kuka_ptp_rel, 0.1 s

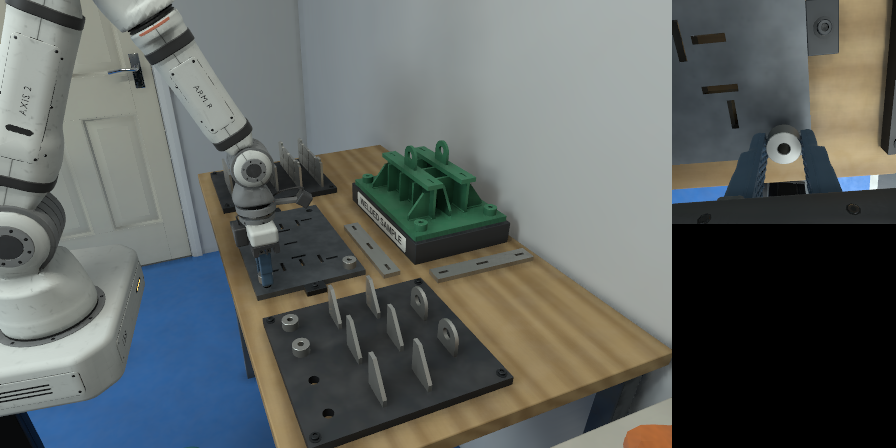R joints -6 19 136 0 25 -2, 417 39 25, 1 0 -100, 14 -99 0, 27. Torso joints 484. Base. Camera 407 -709 527, 17 86 -48, 98 -22 -3

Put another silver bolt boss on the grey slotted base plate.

PTP_REL {A1 0.13, A2 0.17, A3 0.17, A4 0.02, A5 -0.36, A6 -0.14}
GRIP(0.0)
